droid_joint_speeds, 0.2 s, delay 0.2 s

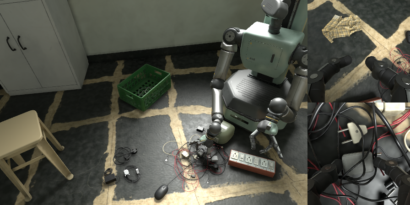R joints 24 2 -41 64 15 -72 124, 617 -89 24, 34 -19 -92, -19 -97 13, 45, tips 0 -33 145, 23 87 141, 0 30 146, -23 86 140. L joints 23 5 -3 119 1 -94 97, 654 252 416, 74 6 -67, 8 -100 0, 20, tips 0 20 145, 23 -103 129, 0 -18 146, -23 -103 129. Torso joints 104. Camera 1421 383 1405, -48 -54 -69, -68 73 -9

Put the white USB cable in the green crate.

[0.00, 0.01, 0.01, 0.00, -0.07, -0.01, 0.04, 0.76, 0.000, 0.000, 0.000, 0.000, 0.000, 0.000, 0.000, 0.000, 0.000, 0.000, 0.000, 0.000, 0.00, 0.00, 0.00, 0.00, 0.00, 0.00, 0.00, 0.84, 0.000, 0.000, 0.000, 0.000, 0.000, 0.000, 0.000, 0.000, 0.000, 0.000, 0.000, 0.000, 0.001]
